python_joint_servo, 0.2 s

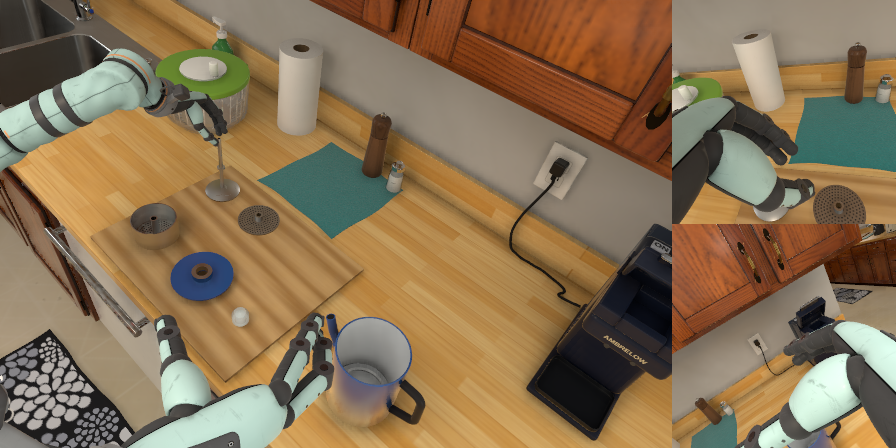R joints 105 79 -36 139 -132 95 -57, 343 -82 521, 44 84 -31, 88 -47 -3, 81, tips 13 -10 103, 18 89 104, 3 90 105. L joints 29 76 0 96 85 -85 98, 539 483 252, 40 -37 -84, -67 -74 1, 24, tips 13 -20 105, 18 -57 105, 4 -58 105. Torso joints 314. Base. Camera 276 -252 813, 43 55 -71, 85 -52 11
right.servo_j([1.836, 1.375, -0.623, 2.424, -2.309, 1.666, -0.988])
right.gripper.move(0.081)
right.move_thumb(0.013, -0.010, 0.103)
right.move_index(0.018, 0.089, 0.104)
right.move_middle(0.003, 0.090, 0.105)
left.servo_j([0.502, 1.327, 0.000, 1.668, 1.477, -1.490, 1.708])
left.gripper.move(0.024)
left.move_thumb(0.013, -0.020, 0.105)
left.move_index(0.018, -0.057, 0.105)
left.move_middle(0.004, -0.058, 0.105)
torso.move(0.314)
base.move(0.000, 0.000, 0.000)

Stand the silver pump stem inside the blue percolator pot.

left.servo_j([0.544, 1.311, -0.051, 1.558, 1.371, -1.458, 1.549])
left.gripper.move(0.016)
left.move_thumb(0.013, -0.022, 0.105)
left.move_index(0.018, -0.055, 0.105)
left.move_middle(0.004, -0.057, 0.105)
